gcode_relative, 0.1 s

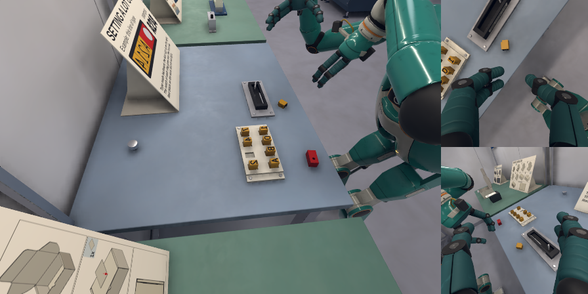R 454 -218 230, 41 88 -23, 85 -46 -23, 126, tips 0 -75 146, 12 74 147, -12 74 147. L 386 -59 130, 30 -20 -93, -82 -56 -15, 33, tips 0 26 146, 12 -24 147, -12 -25 147. Base. Camera 749 472 495, -7 -63 -77, -99 10 0

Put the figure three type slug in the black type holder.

T2 G91 G1 X2.3 Y-0.9 Z-1.4 A-0.4 B-0.4 C-0.3 S33.2
T2 M100 (middle) 0.0 0.9 0.9
